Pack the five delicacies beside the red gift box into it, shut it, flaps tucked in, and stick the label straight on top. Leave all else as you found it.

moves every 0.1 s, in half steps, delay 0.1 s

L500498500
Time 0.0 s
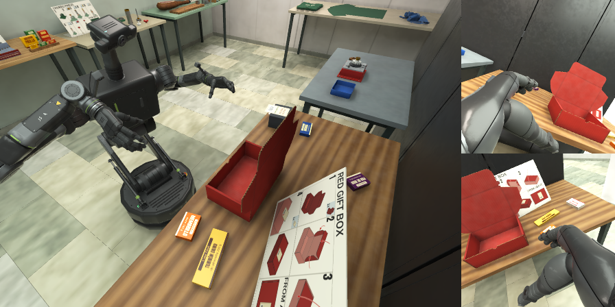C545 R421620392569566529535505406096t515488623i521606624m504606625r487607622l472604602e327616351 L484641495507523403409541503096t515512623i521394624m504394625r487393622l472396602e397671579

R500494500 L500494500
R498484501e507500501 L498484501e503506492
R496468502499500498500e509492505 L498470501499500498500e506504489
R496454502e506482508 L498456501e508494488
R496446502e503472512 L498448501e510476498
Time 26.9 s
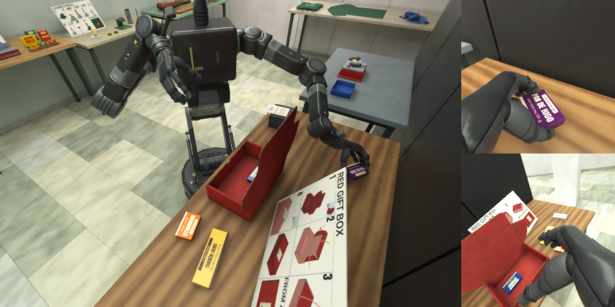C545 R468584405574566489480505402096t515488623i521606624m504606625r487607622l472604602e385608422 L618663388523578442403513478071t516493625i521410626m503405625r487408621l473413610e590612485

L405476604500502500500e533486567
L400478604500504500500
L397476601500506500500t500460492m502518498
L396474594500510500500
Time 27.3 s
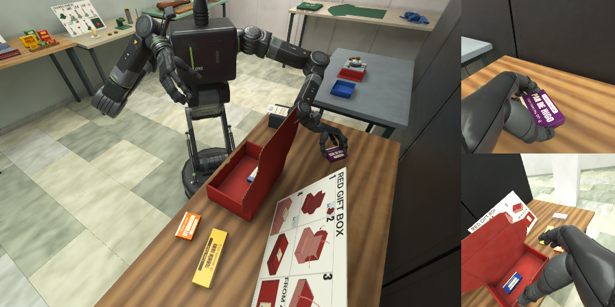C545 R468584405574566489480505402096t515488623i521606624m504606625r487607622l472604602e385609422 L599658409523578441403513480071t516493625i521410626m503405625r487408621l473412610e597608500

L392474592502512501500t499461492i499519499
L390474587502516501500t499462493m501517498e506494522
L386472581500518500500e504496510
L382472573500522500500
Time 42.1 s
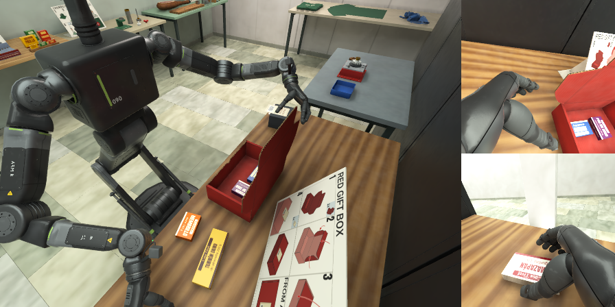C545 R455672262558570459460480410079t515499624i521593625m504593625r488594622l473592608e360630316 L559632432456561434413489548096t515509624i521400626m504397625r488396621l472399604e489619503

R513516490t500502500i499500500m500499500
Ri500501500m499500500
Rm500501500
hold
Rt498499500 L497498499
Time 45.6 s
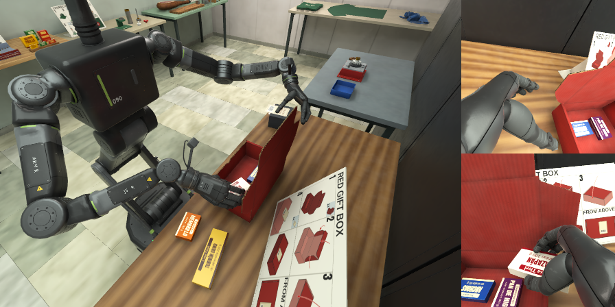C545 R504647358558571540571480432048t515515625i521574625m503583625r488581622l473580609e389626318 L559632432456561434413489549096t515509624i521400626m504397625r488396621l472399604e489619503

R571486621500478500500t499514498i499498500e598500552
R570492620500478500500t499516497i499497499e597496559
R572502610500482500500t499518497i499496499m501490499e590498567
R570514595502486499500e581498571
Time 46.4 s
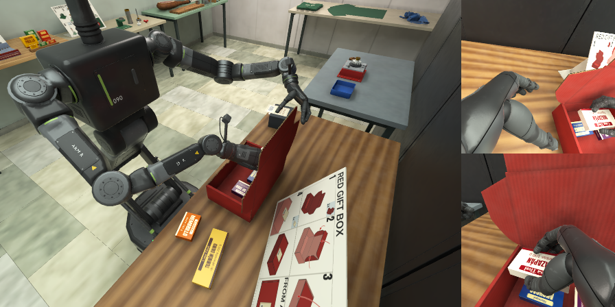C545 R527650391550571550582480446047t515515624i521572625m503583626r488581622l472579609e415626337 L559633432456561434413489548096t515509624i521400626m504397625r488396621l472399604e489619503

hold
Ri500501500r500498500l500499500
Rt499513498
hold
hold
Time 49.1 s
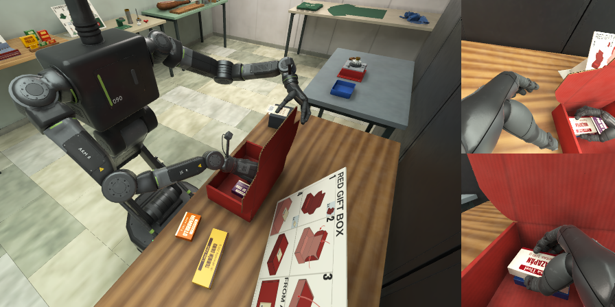C545 R528669391551570549581480445047t515515624i521572625m503583626r488581622l472579609e411637348 L559633432456561434413489549096t515509624i521400626m504397625r488396621l472399604e489619503

Rt498511498e483536558
Re484532562
Rt498513498i499500500m501490498e485530564
Rt498515498i499499500e489524562
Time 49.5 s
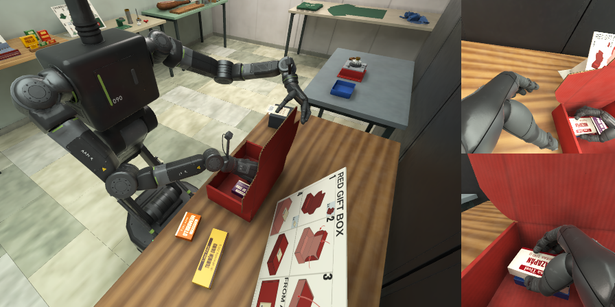C545 R528669391551570549581480445048t515515624i521572625m503582626r488581622l472579609e407645361 L559632432456561434413489549096t515509624i521400626m504397625r488396621l472399604e489619503

Rt498516498m501489498r500497500
R497500499
Rt498515498
hold
Rt498514498i499500500m502490498
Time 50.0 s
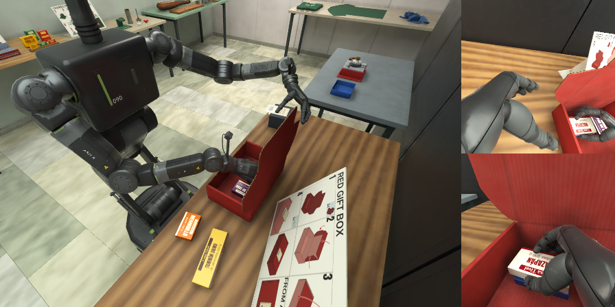C545 R528669391551570549581480445049t515514624i521573625m503583626r487581622l472580609e406647365 L559632432456561434413489549096t515509624i521400626m504397625r488396621l472399604e489619503

Rt498511498m501492498
Rt499505499m500496499r500499500
Rt500499500i500501500m499500500r500501500l500501500
Rt500499500m500501500
R497498499t500498500i500503500m500502500r500502500l500502500 L495496498
R496476500t500498500i500504500m500502500r500503500l500503500e507490477 L480498485499500498500
R494448501t500496500i500507500m500504500r500505500l500506500e511482457 L456500465500498496500
R479412498t500491500i500515500m501509500r500509500l500510499e506482447 L423502438499496494500
R460396494500498500500t500487500i500518500m501513499r500513500l500512498 L396502418501496493500
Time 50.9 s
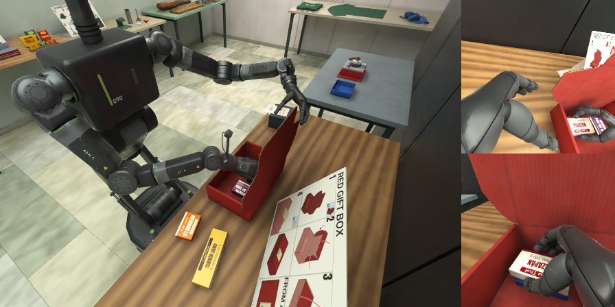C545 R528666392551571549581480445055t515512624i521577625m503586626r487584622l472583609e407646362 L556633429457561434413490548096t515509624i521400626m504397625r488396621l472399604e487620505

R435406464499494503500t500484500i500516501m501516500r500516500l500513496 L377502405501496493500
R418434427495490504500t500486499i500514500m500513499l500511495 L370502399500494491500
R408466390494486507500m500507500r500507499 L369504397498494492500
R407482378494484507500i500505500m500500499 L371504396498494492500
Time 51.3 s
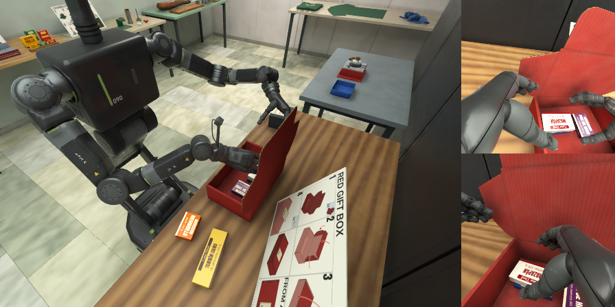C545 R518650386549572549582480447092t515494624i521598626m504603626r487602622l472599605e402644350 L536634413462564434411494545096t515509624i521400626m504397625r488396621l472399604e480626509

R409490368494484507500m500498500r500501500 L373506395498494492500
R412496366494484507500 L376508396500494491500
R418502364494486505500 L379512395500494491500
R425508361494486505500 L381518394499494489500
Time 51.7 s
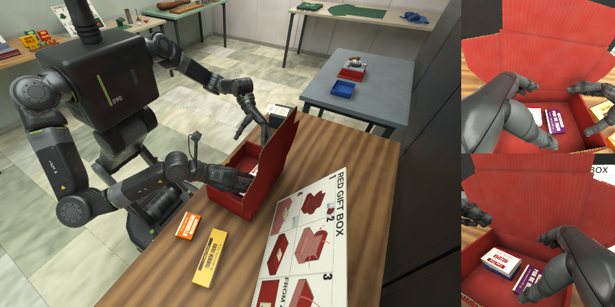C545 R501648363541576550588482456096t515491623i521601626m504604625r487604622l473600605e386639329 L513635393469566432409499541096t515509624i521400626m504397625r488396621l472399604e475635503

R433514359494488505500 L386524390499494489500
R440520354495490504500 L389532388499492489500
R446526353495490504500 L395538385501492488500
R450530353495490504500 L399546386501492488500e426544391
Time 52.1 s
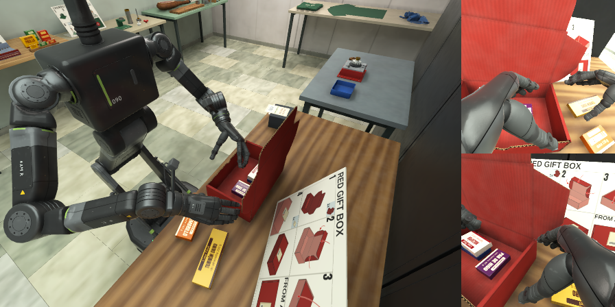C545 R488651336535579550592483464096t515491623i521601626m504603625r487604622l473600605e371628314 L492640373476568430407506538096t515509624i521400626m504397625r488396621l472399604e467648484

R459532358495492504500 L405550383500492487500e458520403
R465534366497492503500 L410556385500490487500e467508409
R474530391 L414558385500490485500e455506406
R481520421498496501500 L420556392499492487500e433506406
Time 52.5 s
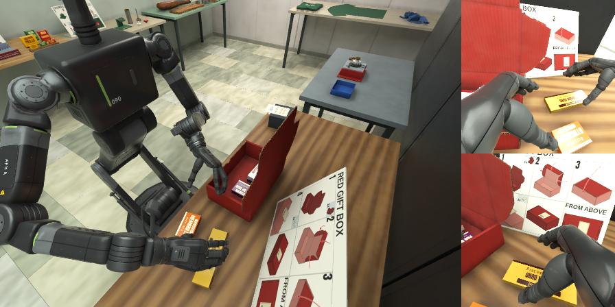C545 R479658306529581550594485470096t515491623i521601626m504603625r487604622l473600605e368622310 L472651348486570430406514532096t515509624i521400626m504397625r488396621l472399604e454654460

R489512457 L432546410499494489500e445500419
R494504483 L450534435498494492500e474490439
L473518464e497490464
R500496504498500501500 L490506487499498498500
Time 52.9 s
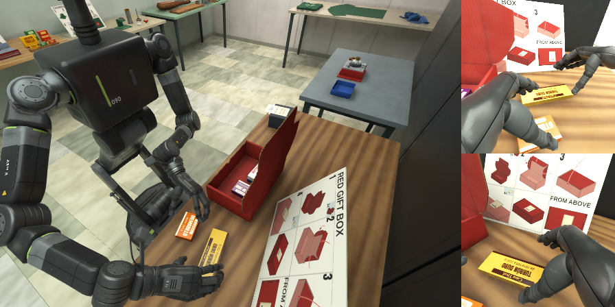C545 R477661298529581550594485471096t515491623i521601626m504603625r487604622l472600604e369622310 L461659332493570429406519528096t515509624i521400626m504397625r488396621l472399604e447653449

hold
L502498504
hold
hold
hold
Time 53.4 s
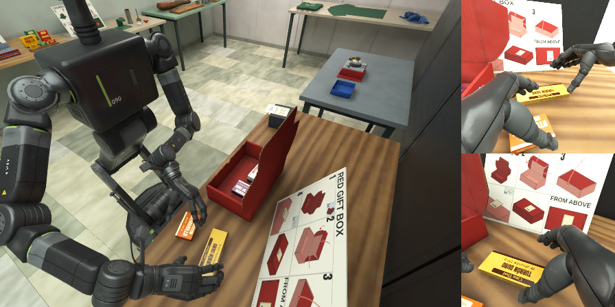C545 R477660298528582550594485471096t515491623i521601626m504603625r487604622l472601604e369622310 L460660330495570429406520527096t515509624i521400626m504397625r488396621l472399604e448653447

R502498504 L502498504
L503500503
hold
hold
hold
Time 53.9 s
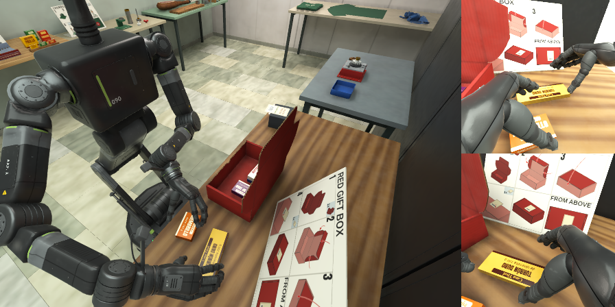C545 R477660298528582550594485471096t515491623i521601626m504603625r487604622l472601604e369622310 L460660330495570429406520527096t515509624i521400626m504397625r488396621l472399604e448653448

L498510505t500496501m500501500r500502500l500502501e512496503
L499526507t500493501i500503499m500507500r500505500l500504502e521494508
L500538509i500507500m500510500r500505500l500504502e518496511
L502542508t500495500i500507499m500505500r500506500l500504502
L499542507t500497500i500502500m500504500r500506500
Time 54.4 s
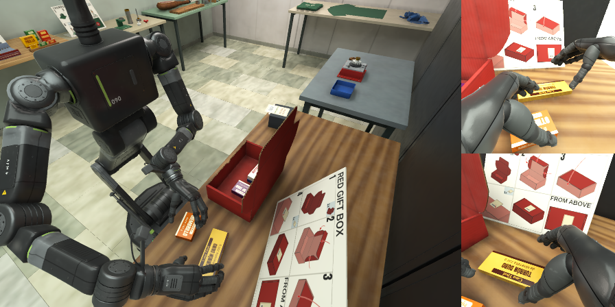C545 R477660298528582550594485471096t515491623i521601626m504603625r487604622l472601604e369622310 L460665331495570429406520527083t515503625i521406626m504405625r488401621l473404606e451652450

L498542505t499500500i500498500m500501500
L497536503t500492501i500503501m500504500
L500528504t500499500i500501500m500501500
L500516504t500495500m500501500
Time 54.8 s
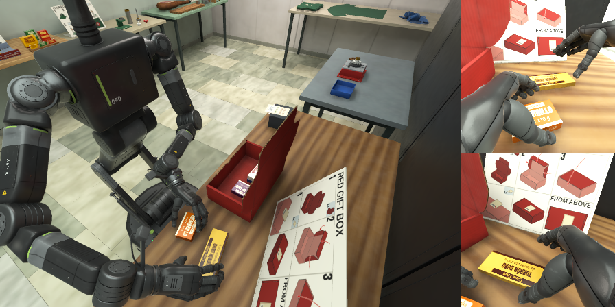C545 R477660298528582550594485471096t515491623i521601626m504603625r487604622l472601604e369622310 L460673332495570429406520527076t515498625i521407626m504407625r488406621l473406607e449653451

Lt500486500i500506500m500504500
L501502502t499501500i500498500m499500500
Lt499505499i500499499m500499500
Lt499511499
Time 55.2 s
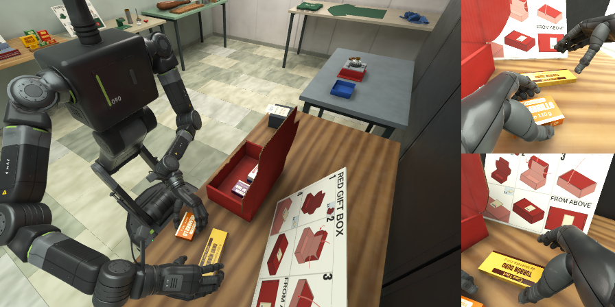C545 R477660298528582550594485471096t515491623i521601626m504603625r487604622l472601604e369622310 L460675332494570429406520527065t516490625i521410626m504410625r488406621l473406607e448654451

Lt498499499i500504499m500507500r500506500l500505502
Lt498490499i500509500m500512500r500512500l500510502
Li500513501m500512500r500512500l500511502
Lt498489500i500512500m500505500r500511500l500510500
